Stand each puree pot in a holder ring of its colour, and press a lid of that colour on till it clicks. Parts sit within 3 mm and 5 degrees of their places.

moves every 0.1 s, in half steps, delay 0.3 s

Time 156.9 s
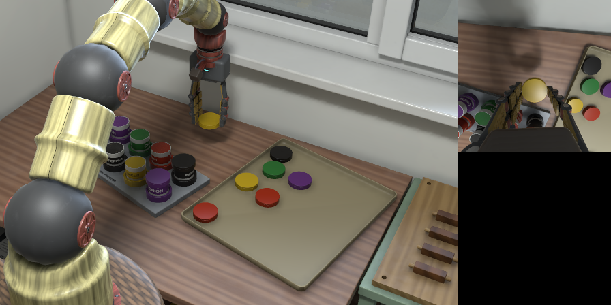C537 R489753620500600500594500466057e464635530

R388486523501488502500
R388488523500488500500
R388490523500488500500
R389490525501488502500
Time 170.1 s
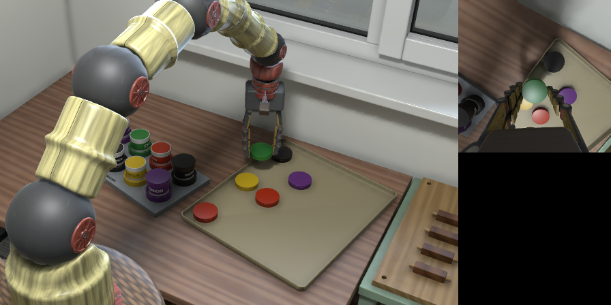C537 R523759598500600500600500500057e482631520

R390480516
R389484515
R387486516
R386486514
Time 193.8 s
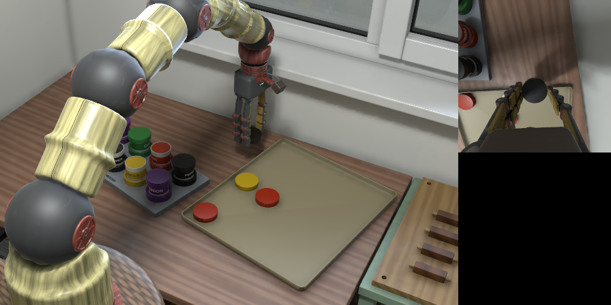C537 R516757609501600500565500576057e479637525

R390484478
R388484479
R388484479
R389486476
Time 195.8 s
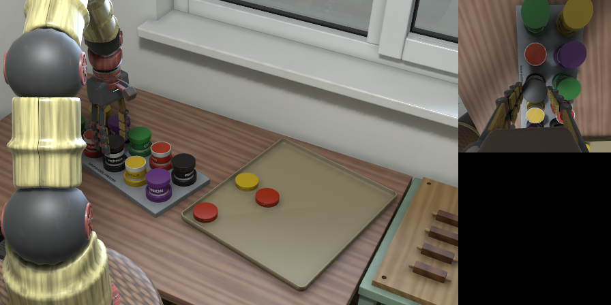C537 R432756596500600499565501576057e435616519

hold
R500500497
R500504497
R500508497
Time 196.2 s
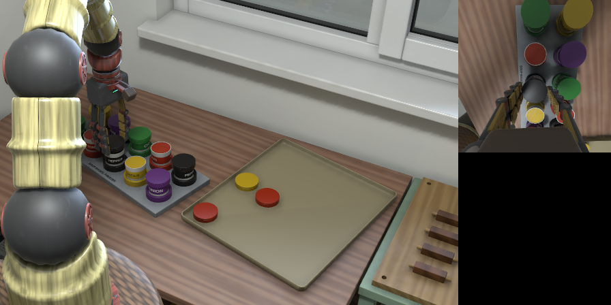C537 R432756596500600500565500576057e435616519

R500506497
R500504497
R500502497500500500500
hold
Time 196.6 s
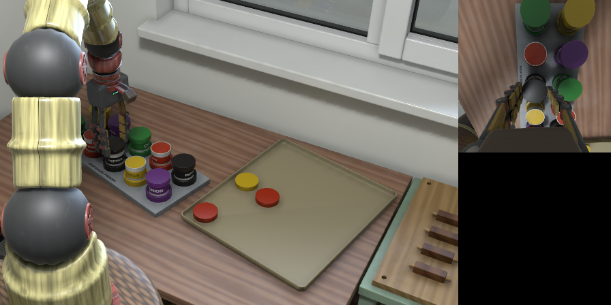C537 R433758596500600499565500576057e435617520

hold
hold
R499504496
R499510496
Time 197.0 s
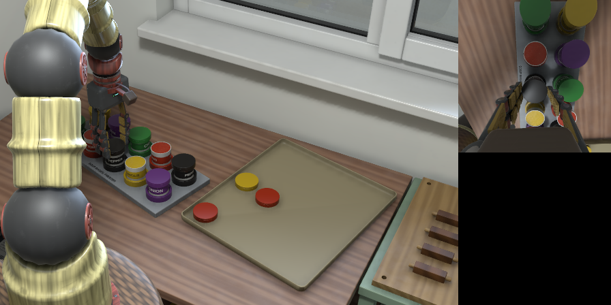C537 R433759596500600499565500576057e435617520

R499522493
R500530490
R500540487
R499548486
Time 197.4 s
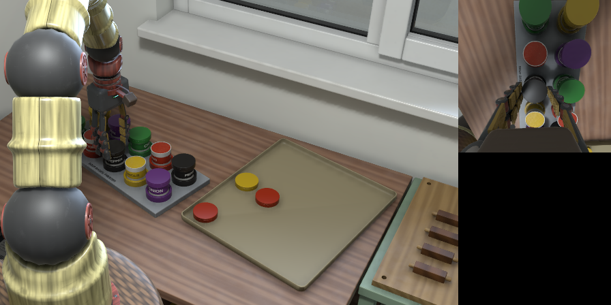C537 R433760596500600500565500576057e435618521

hold
R499548486
hold
hold
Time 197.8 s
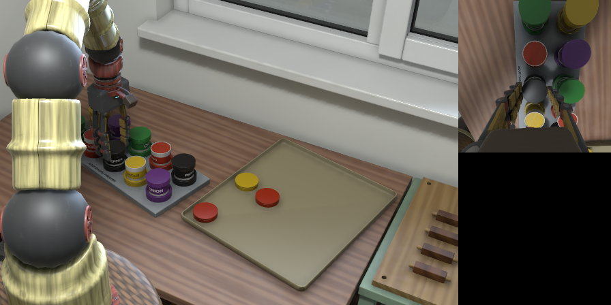C537 R433761596500600501565500576057e435619521

R498524488
R499504493
R498498494
hold
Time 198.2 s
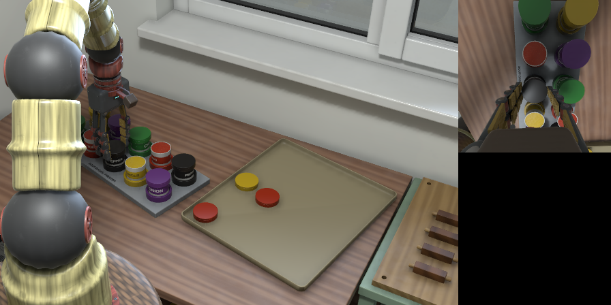C537 R433761596500600501565500576057e435620522

hold
hold
hold
R499494496500500500500
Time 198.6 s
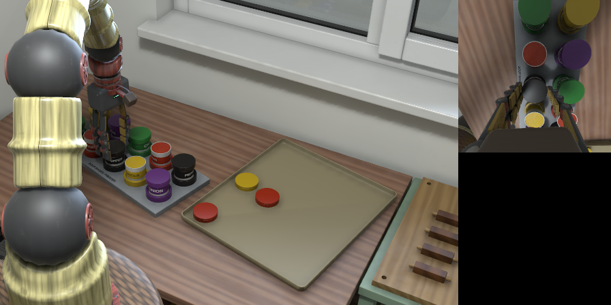C537 R433761596500600499565500576057e434619521

hold
hold
hold
hold
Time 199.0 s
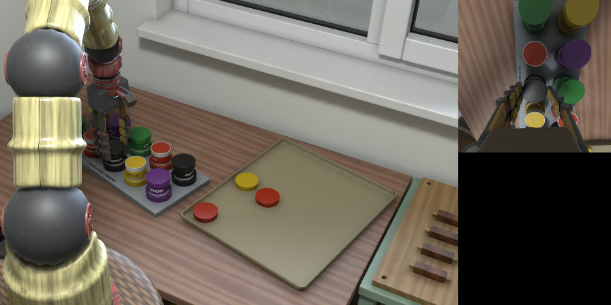C537 R433761596501600500565500576057e434618521

hold
R500496497
hold
R500496497500500500511
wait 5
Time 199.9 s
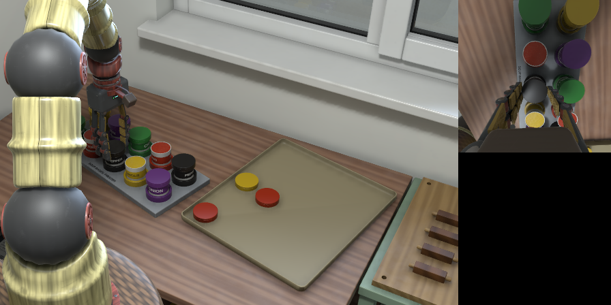C537 R433761596501600500565500576057e434618520

R500492497
R499478496498500501500
R507464492
R530454476
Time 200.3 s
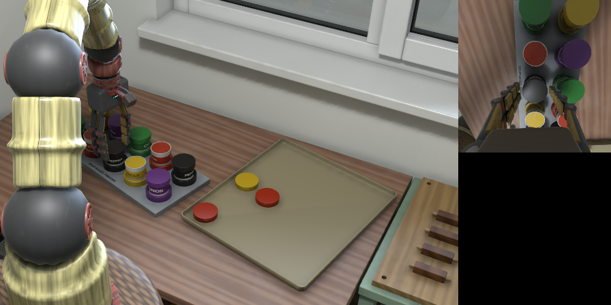C537 R433760596501600500565500576068e434618520

R557456457
R579466442
R591482435
R594494432
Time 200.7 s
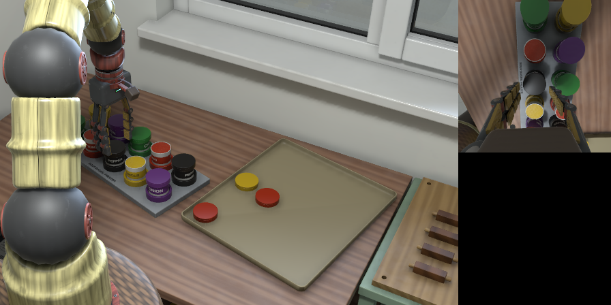C537 R436754594500600499565500576068e436614518

R594500432
R593502433500500500500
R594506432
R594510432
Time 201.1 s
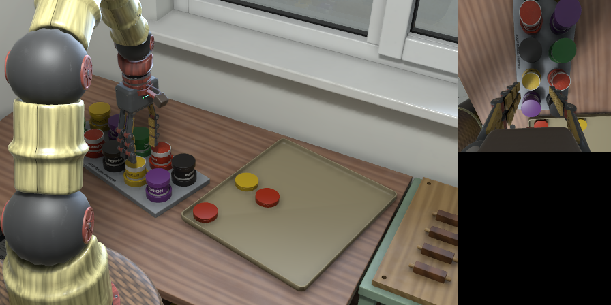C537 R454751581500600500565501576068e444607510

R594514432
R593524433
R586534438
R570548449
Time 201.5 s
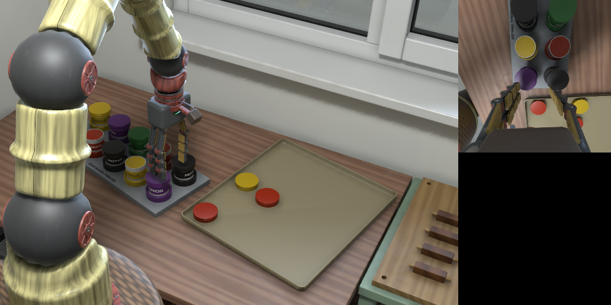C537 R473753568499600500565501576068e454604504

R553554460
R530552476
R514540489
R502528493
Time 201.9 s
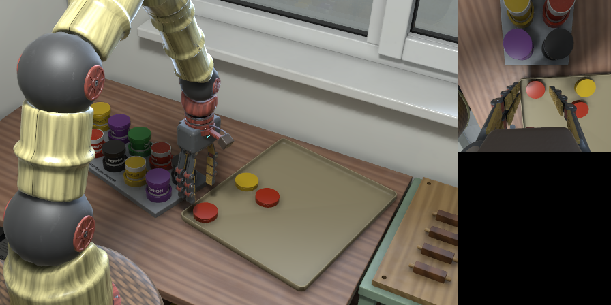C537 R488762556499600500565501576068e464606501

R500512497
R499504496
R500498497
hold
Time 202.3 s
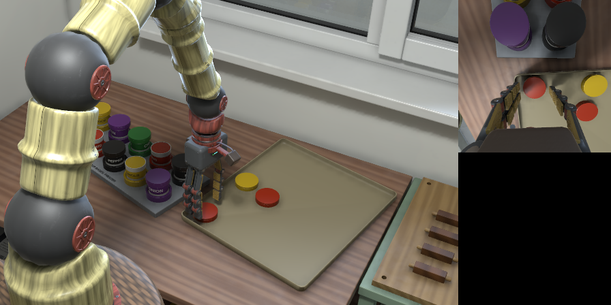C537 R491769555500600499565501576068e468611504

hold
R502496499500500500497
hold
R500498497
R500504497
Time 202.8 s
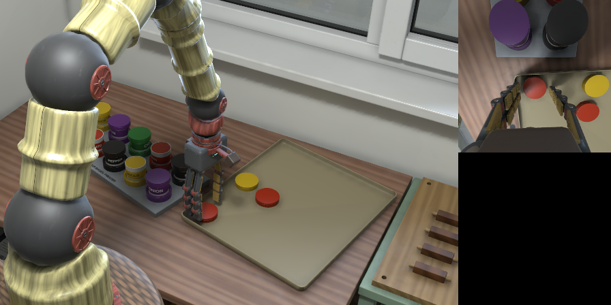C537 R491770554500600499565501576068e469612504

R500510497
R499514498
R499516498
R500512497
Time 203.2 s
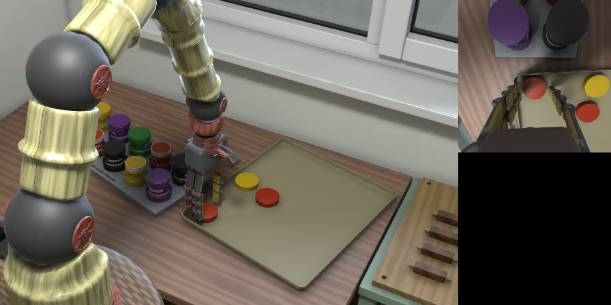C537 R492771554500600499565501576065e469612504

R500508497
hold
hold
hold
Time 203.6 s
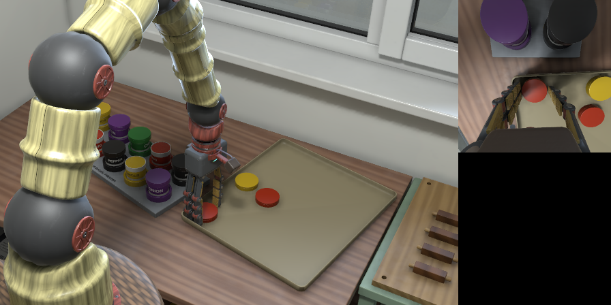C537 R492774554500600499565501576065e469615506

R500496497500500500483
hold
hold
hold
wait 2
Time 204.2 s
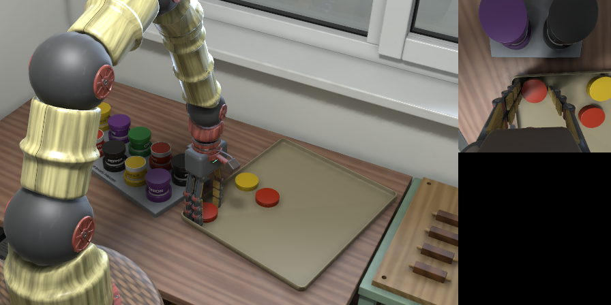C537 R492775554500600499565501576065e470615506

hold
hold
hold
hold
